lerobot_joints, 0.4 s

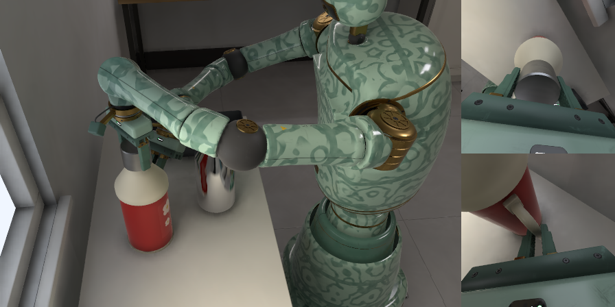R joints 76 16 -72 83 -137 61 -12, 620 59 838, 38 58 -72, 84 -54 0, 13. L joints 116 21 -92 63 -123 122 -140, 626 161 1004, -1 1 -100, 65 -76 -1, 67. Torso joints 228. Base. Camera 441 942 1688, -3 -75 -66, -100 4 0
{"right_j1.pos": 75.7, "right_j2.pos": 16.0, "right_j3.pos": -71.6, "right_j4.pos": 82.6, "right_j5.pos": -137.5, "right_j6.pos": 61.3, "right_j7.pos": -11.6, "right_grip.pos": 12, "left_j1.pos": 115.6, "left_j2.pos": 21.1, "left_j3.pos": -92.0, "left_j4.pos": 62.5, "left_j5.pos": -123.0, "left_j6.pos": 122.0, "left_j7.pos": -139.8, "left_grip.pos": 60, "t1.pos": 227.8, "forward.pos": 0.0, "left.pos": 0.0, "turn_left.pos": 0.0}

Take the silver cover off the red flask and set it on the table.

{"right_j1.pos": 75.3, "right_j2.pos": 15.7, "right_j3.pos": -71.7, "right_j4.pos": 82.0, "right_j5.pos": -137.4, "right_j6.pos": 60.8, "right_j7.pos": -11.8, "right_grip.pos": 0, "left_j1.pos": 120.0, "left_j2.pos": 24.7, "left_j3.pos": -90.6, "left_j4.pos": 66.5, "left_j5.pos": -124.8, "left_j6.pos": 129.3, "left_j7.pos": -142.9, "left_grip.pos": 52, "t1.pos": 231.0, "forward.pos": 0.0, "left.pos": 0.2, "turn_left.pos": 0.0}
